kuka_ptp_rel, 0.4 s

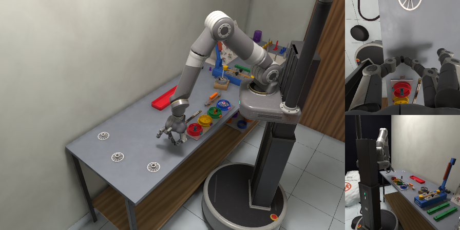R joints -29 42 -2 119 -12 19 59, 483 204 890, 7 -3 -100, 87 -48 8, 6, tips 0 -16 176, 30 96 176, 0 13 178, -30 94 176. Torso joints 876. Base. Camera 299 1282 1949, 14 -77 -62, -98 -18 0

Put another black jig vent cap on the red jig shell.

PTP_REL {A1 8.83, A2 -4.46, A3 -0.92, A4 13.38, A5 0.12, A6 -10.97, A7 -3.96}
GRIP(0.0)
